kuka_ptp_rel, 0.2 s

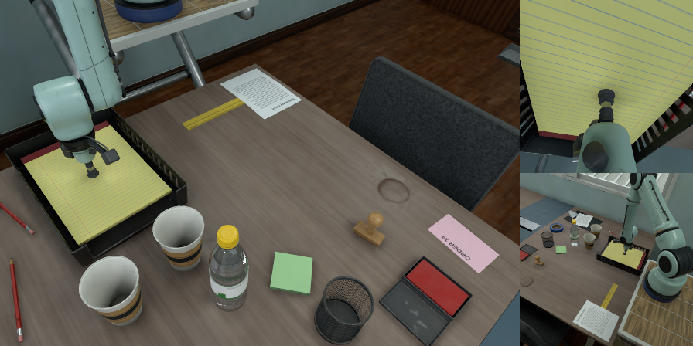R joints 41 56 -2 126 -34 -3 -40, 538 -393 39, 0 0 -100, 53 -85 0, 0. Camera 1178 -492 673, -48 46 -74, 65 76 5

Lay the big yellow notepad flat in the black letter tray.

PTP_REL {A1 -0.85, A2 2.72, A3 -0.95, A4 -1.34, A5 0.42, A6 -1.61, A7 -0.03}
